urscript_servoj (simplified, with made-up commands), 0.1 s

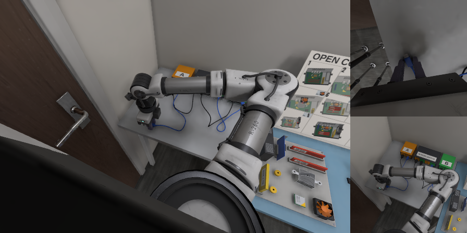R joints 21 94 -98 126 -92 81 -171, 534 256 13, 1 0 -100, 100 10 1, 24. Torso joints 553. Camera 238 27 572, 54 22 -81, 37 -93 0
servoj([0.3672, 1.6477, -1.7114, 2.1984, -1.5993, 1.4145, -2.9820])
rq_move(199)
set_torso([0.553])

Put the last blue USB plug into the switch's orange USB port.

rq_move(254)
